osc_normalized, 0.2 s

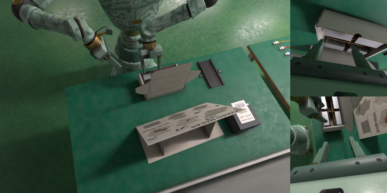R 497 -184 1075, 25 53 -81, 95 4 31, 55. L 474 -6 918, 50 -1 -86, -3 100 -3, 76. Base. Camera 989 -214 1737, -40 14 -90, 28 96 3

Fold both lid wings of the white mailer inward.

[0.200, 0.132, -0.099, -0.066, 0.159, -0.032, 0.20, -0.058, 0.111, 0.244, -0.091, 0.083, 0.181, 0.12, 0.000, 0.000, 0.000]
